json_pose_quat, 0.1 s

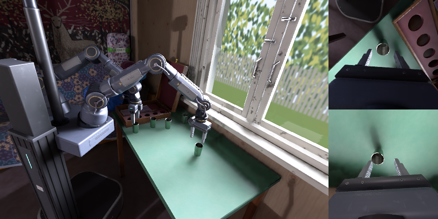R 253 -713 109, 0 0 -100, 38 93 0, 64. L 288 -285 106, 0 0 -100, 99 12 1, 65. Base. Camera -550 -783 669, 84 30 -45, 36 -93 6
{"right": {"position": [0.253, -0.713, 0.109], "rotation": [0.001, 0.193, 0.981, 0.000], "gripper": 0.064}, "left": {"position": [0.288, -0.285, 0.106], "rotation": [0.001, 0.664, 0.748, 0.003], "gripper": 0.065}, "base": [0.000, 0.000, 0.000]}

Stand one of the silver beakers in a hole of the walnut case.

{"right": {"position": [0.246, -0.725, 0.107], "rotation": [0.000, 0.225, 0.974, 0.001]}, "left": {"position": [0.287, -0.286, 0.105], "rotation": [-0.002, 0.665, 0.747, 0.002]}, "base": [0.000, 0.000, 0.001]}
